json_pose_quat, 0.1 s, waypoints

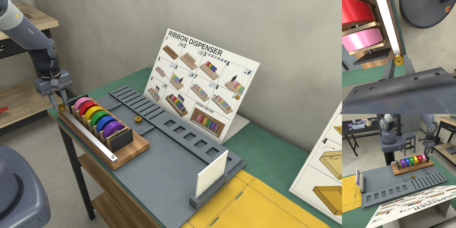R 373 291 68, 1 0 -100, -100 -4 -1, 27. Base. Camera 121 -549 637, 55 56 -61, 72 -70 1
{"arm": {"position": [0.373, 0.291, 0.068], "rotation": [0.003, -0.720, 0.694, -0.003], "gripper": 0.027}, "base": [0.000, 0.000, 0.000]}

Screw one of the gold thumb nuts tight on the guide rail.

{"arm": {"rotation": [0.002, -0.722, 0.691, -0.002], "gripper": 0.013}}
